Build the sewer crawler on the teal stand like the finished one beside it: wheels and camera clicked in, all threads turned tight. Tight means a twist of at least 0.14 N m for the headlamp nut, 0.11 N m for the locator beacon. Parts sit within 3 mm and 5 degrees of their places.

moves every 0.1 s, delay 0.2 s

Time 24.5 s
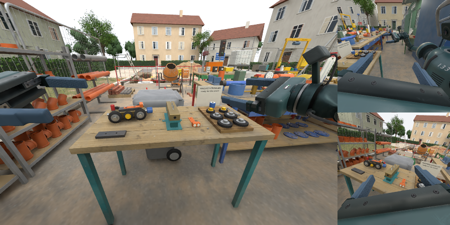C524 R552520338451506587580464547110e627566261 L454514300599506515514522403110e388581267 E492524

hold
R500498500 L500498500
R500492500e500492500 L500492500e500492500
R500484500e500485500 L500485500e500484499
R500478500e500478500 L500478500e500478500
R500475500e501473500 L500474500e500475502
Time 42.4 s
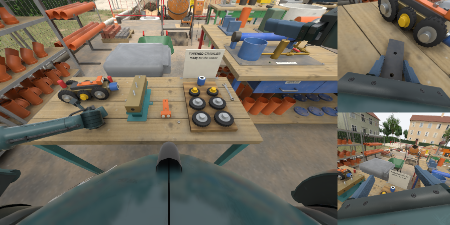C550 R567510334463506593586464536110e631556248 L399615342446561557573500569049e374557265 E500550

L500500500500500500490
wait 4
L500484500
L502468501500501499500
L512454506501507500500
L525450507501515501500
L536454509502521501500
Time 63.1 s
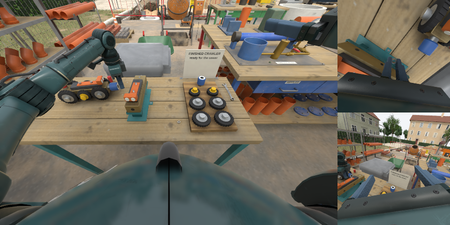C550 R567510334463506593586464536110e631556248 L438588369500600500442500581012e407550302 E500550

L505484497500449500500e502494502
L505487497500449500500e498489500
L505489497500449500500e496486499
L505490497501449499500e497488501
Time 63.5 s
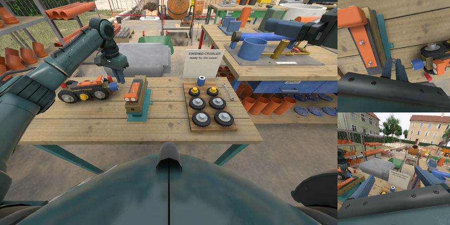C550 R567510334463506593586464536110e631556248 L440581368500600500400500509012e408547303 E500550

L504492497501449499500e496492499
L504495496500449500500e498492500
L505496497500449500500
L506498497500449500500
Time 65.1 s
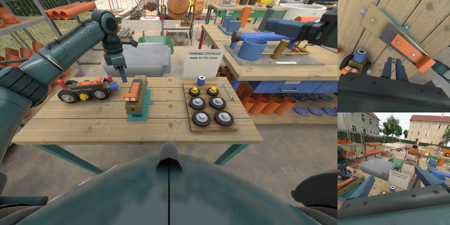C550 R567510334463506593586464536110e631556248 L446577364500600500544500410012e407543303 E500550

L511501504500496500500
L521503509500491500500
L524505511500490500500
L521506509501492500500
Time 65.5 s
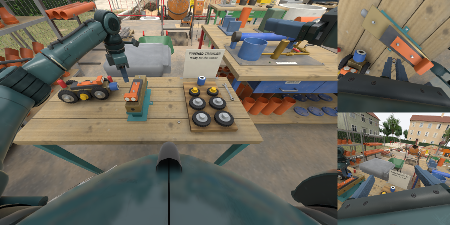C550 R567510334463506593586464536110e631556248 L451578366500600500550500413012e411543305 E500550

L513508505501495500500
L504509502
L500506501
L500502500
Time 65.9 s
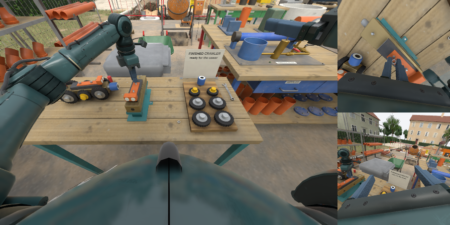C550 R567510334463506593586464536110e631556248 L456581368500600500557500418012e416544307 E500550

hold
hold
L500501500
L500503500
L500504500
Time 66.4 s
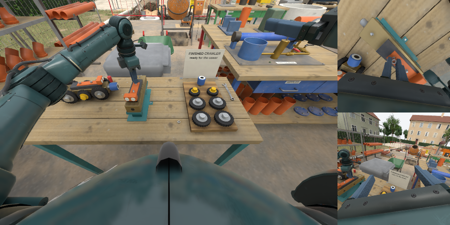C550 R567510334463506593586464536110e631556248 L457582368500600500557500418012e416544307 E500550

L500505500
L500506500
L500506500
hold
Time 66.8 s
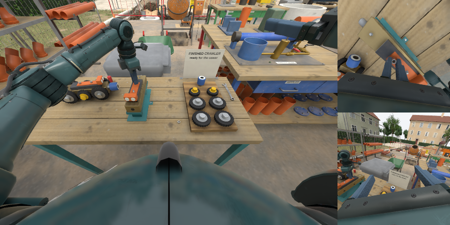C550 R567510334463506593586464536110e631556248 L457584368500600500557500418012e416545307 E500550

hold
hold
L500503500500524500500e498497500
L500502500499549500500
L500502500499559500500
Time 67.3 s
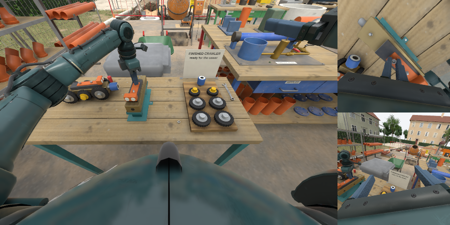C550 R567510334463506593586464536110e631556248 L457584368500600500536500407012e416545307 E500550

L500502500499559500500
L500502500499559500500e498495499
L500502499499560500500
L500502499499560501500
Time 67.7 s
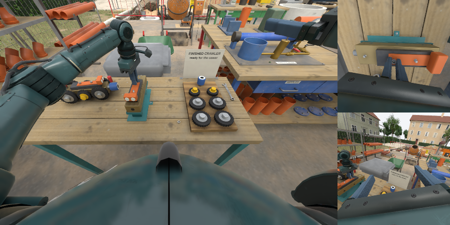C550 R567510334463506593586464536110e631556248 L457584369500600500461500408012e415543307 E500550

L500502499499560501500
L499502498499560500500
L499502498499560501500e498497499
L499502498499559501500
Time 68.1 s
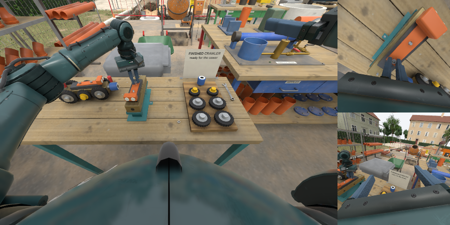C550 R567510334463506593586464536110e631556248 L457584369501600501401501484012e415542307 E500550

L499502498499559501500
L498502498499560501500e499497500
L498502498499560501500
L498502498499559501500
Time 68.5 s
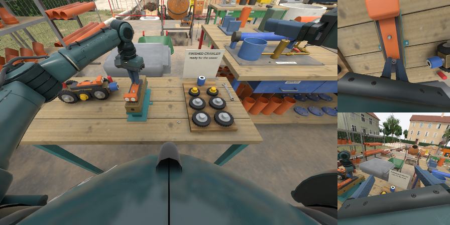C550 R567510334463506593586464536110e631556248 L457584369501600501418500557012e415541307 E500550

L497502499499559501500
L497502499500560501500e498495500
L497502499500560501500
L497502499500559502500
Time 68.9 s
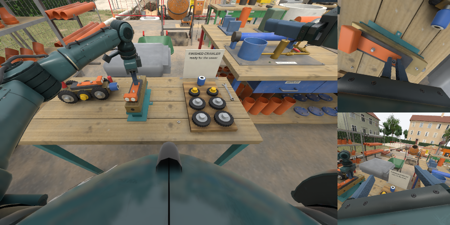C550 R567510334463506593586464536110e631557248 L457584369501600500504500600012e414540307 E500550

L497502500500559502500
L497502500499559501500
L497502500499559501500
L497502500500559501500e499495501
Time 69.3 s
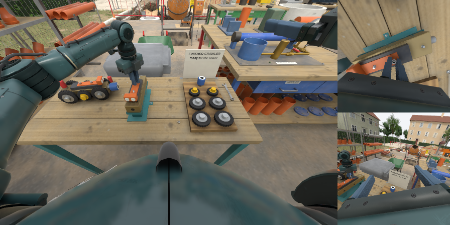C550 R567510334463506593586464536110e631557248 L457584368501600500572499569012e414540307 E500550

L497502501500559501500
L498502501500560501500
L498502501500556501500
L498502501500535501500
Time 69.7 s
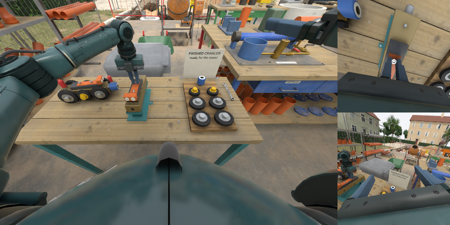C550 R567509334463506593586464536110e631556248 L457584368501600500599499488012e414538307 E500550

hold
hold
hold
L499502501500501500510
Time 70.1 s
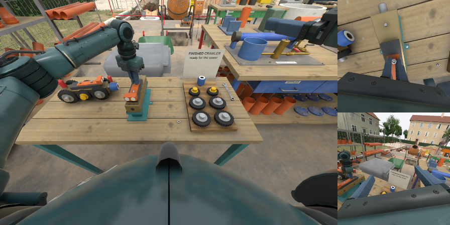C550 R567509334463506593586464536110e631556248 L457584368500600500591500458012e414538307 E500550

L499502501500501500509
hold
hold
L500499500500487501500
L500498500500463501500
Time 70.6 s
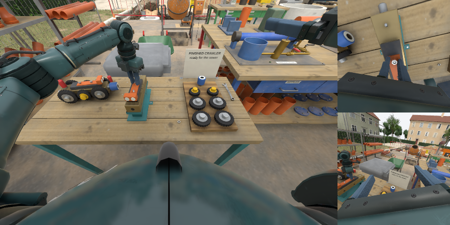C550 R567509334463506593586464536110e631556248 L456584368501600500590499457021e414538307 E500550

L500498500501447500500e499497500
L500499500501443500500
L500499500501442500500
L500501500500442500500
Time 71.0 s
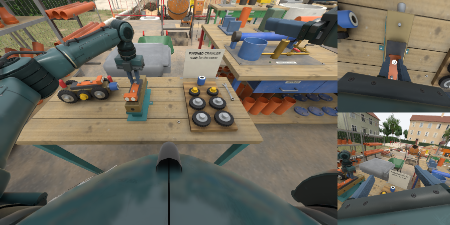C550 R567510334463506593586464536110e631557248 L456584368500600500599500513021e414538307 E500550

L500500500500442500500
L500500500500442500500e500499500
L500500500500442500500
L500500500500442500500
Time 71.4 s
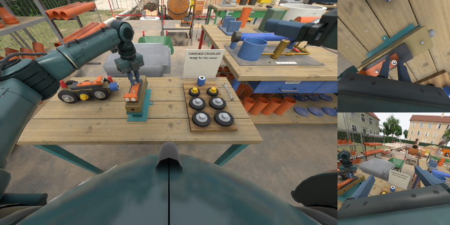C550 R567509334463506593586464536110e631556248 L457584368500600500544500590021e415539307 E500550

L500500500501442500500
L500500499501442500500
L500500500500442500500e500501499
L500500500500442500500
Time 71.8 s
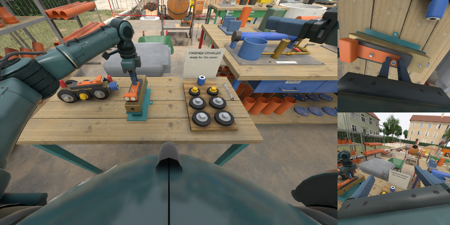C550 R567509334463506593586464536110e631555248 L456583368500600500460500592021e415540307 E500550

L500500500500442500500
L501501500501442500500e500502500
L500500500501442500500
L500500500500442500500
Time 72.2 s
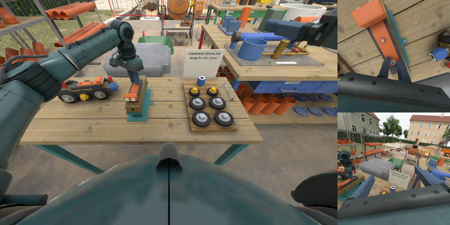C550 R567510334463506593586464536110e631556248 L456584368500600500408500538021e415541307 E500550

R500500500 L500500500500442499500
L500500500501442500500e500501500
L500500500501442500500
L500500500500442500500
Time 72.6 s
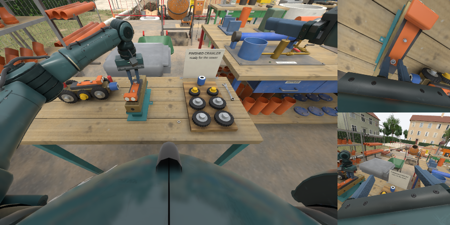C550 R567509334463506593586464536110e631556248 L457584368500600500411500454021e415542307 E500550

L500501500500442499500
L500500500501442500500e500502500
L500500500500455500479
L500499500500478500500
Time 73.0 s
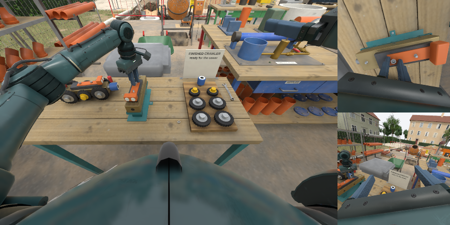C550 R567510334463506593586464536110e631557248 L456584368500600500489500401021e416544307 E500550

hold
hold
hold
hold
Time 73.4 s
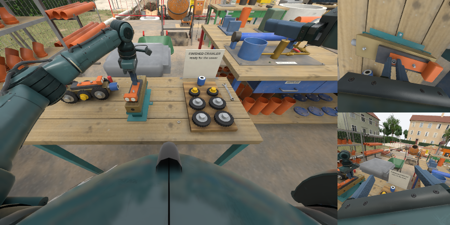C550 R567510334463506593586464536110e631557248 L456584368500600500509500400012e416544307 E500550

L500500500500513500500
L500500500500536500500
L500500500500553500500
L500500499499558500500e498495499
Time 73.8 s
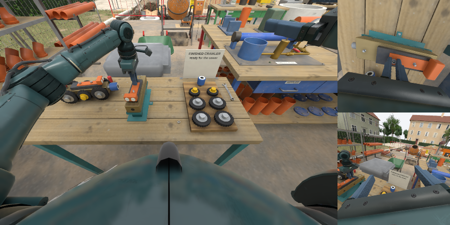C550 R567510334463506593586464536110e631557248 L456584369500600500484500401012e416544307 E500550

L500500499499558500500
L500500499499558501500
L500500498499558501500
L499500498499559500500e498495500
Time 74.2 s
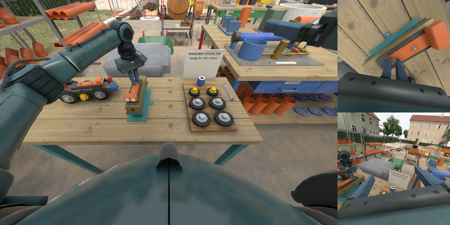C550 R567510334463506593586464536110e631557248 L457584369500600500414500449012e415543307 E500550

L499500498499559500500
L499500498499558501500
L498500498499558501500
L498500498499558501500
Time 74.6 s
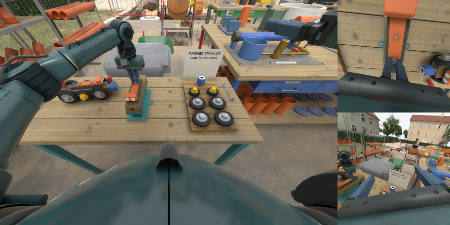C550 R567510334463506593586464536110e631556248 L457584369501600500410501544012e415541307 E500550

L498500498499558501500e499494500
L497500498499558501500
L497500499500558501500
L497500499500558501500
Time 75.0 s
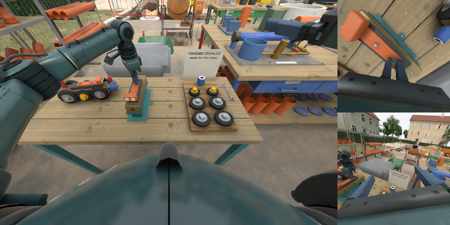C550 R567510334463506593586464536110e631556248 L457584369501600500465500594012e415540307 E500550

L497500499500558501500
L497500500500558501500
L497500500499558501500e500495500
L497500500500558501500
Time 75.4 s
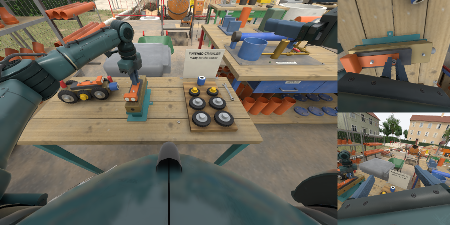C550 R567510334463506593586464536110e631556248 L457584368501600500550499587012e414540307 E500550

L497500500500558501500
L497500501500558501500
L498500501500558501500
L498500501500558501500e499497499
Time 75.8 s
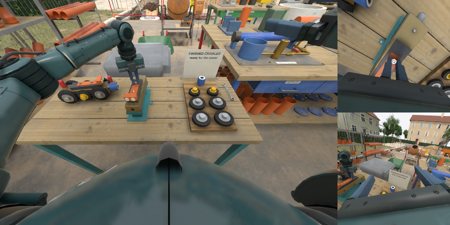C550 R567510334463506593586464536110e631557248 L457584368501600500599499517012e414539307 E500550

L498500501500546501510
L499500501500522500509
L499500501
hold
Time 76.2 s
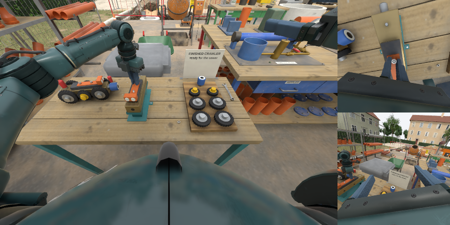C550 R567510334463506593586464536110e631557248 L457584368501600500589499455021e414538307 E500550

hold
hold
L500500500500476501500
L500500500501452500500
L500500500501443500500e499499500
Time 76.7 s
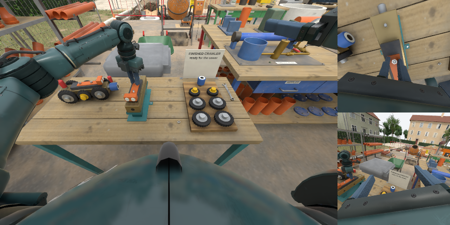C550 R567510334463506593586464536110e631557248 L456584368500600500595500468021e415538307 E500550

L500500500500442500500
L500500500500442500500
L500501500500442500500
L500500500500442500500e500499500
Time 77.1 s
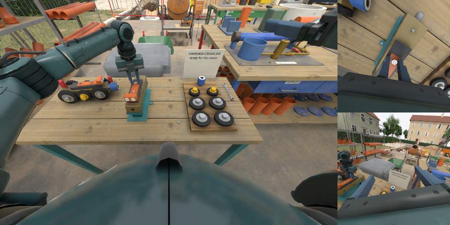C550 R567510334463506593586464536110e631557248 L456584368500600500586500552021e414539307 E500550

L500500500500442500500
L500500500501442500500
L500500500501442500500
L500500499500442500500
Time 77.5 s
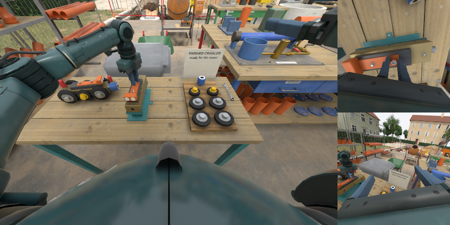C550 R567509334463506593586464536110e631556248 L457584368500600500505500600021e414539307 E500550

L500500500500442500500e501501500
L500500500500442500500
L500500500500442500500
L501501500500442500500e500501499
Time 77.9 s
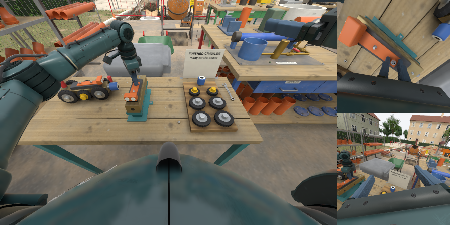C550 R567510334463506593586464536110e631557248 L456585368500600500427500568021e415541307 E500550

L501500500501442500500
L500499500501442500500
L499500500500442500500
L500501500500442499500
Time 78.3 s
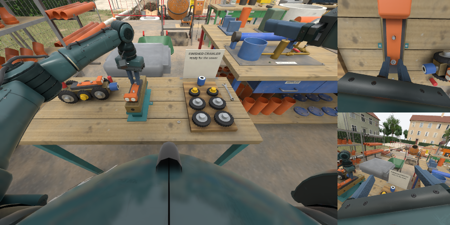C550 R567510334463506593586464536110e631557248 L457584368500600500400500498021e415542307 E500550

L500500500501442500500e500502500
L500499500501442500500
L500500500500442500500
L501501500500442499500e500501500
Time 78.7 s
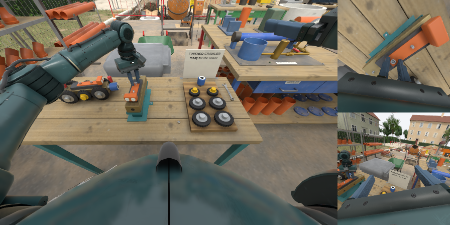C550 R567510334463506593586464536110e631557248 L456584368500600500446500416021e415543307 E500550

L500500500500446500479
L500499500500466500500
L500500500500488500500
hold
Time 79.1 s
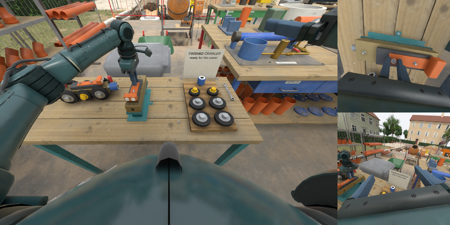C550 R567510334463506593586464536110e631556248 L457584368500600500506500400012e416543307 E500550

L500501500500504500500
L500501500500524500500
L500501500500546500500
L500501499500556500500
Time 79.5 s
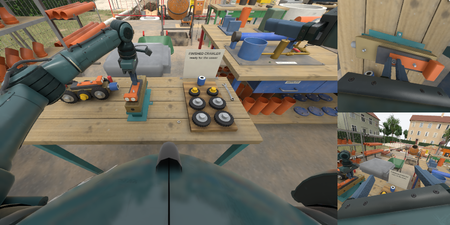C550 R567510334463506593586464536110e631556248 L456584369500600500491500400012e416543307 E500550

L500501499500558500500e498496500
L500501499499558501500
L500501499499558501500
L499501498499558500500
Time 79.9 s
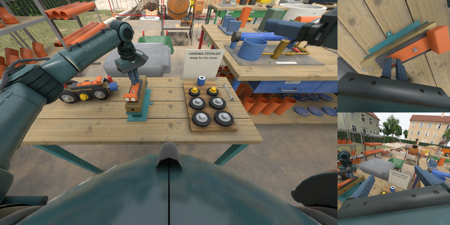C550 R567510334463506593586464536110e631557248 L457585369500600501419501441012e415542307 E500550

L499501498499558500500
L499501498499558501500e499496500
L498501498499558501500
L498501498499558501500
